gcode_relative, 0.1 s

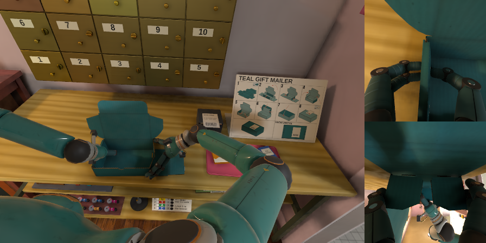R 498 -105 31, -7 81 -58, -99 -13 -6, 126, tips 0 -86 139, 12 84 140, -12 84 140. L 521 97 14, 60 6 -79, 8 -100 -1, 12, tips 0 17 127, 12 -13 128, -12 -13 128. Base. Camera 28 -230 651, 75 0 -66, 3 -100 4

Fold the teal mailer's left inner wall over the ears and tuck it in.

T1 M100 (thumb) 0.0 1.0 0.3
T2 G91 G1 X0.3 Y-0.2 Z-0.5 A0.0 B0.0 C0.0 S9.2
T2 M100 (thumb) 0.0 1.7 1.7
T2 M100 (index) 0.0 -0.8 1.2
T2 M100 (middle) 0.0 0.3 0.9
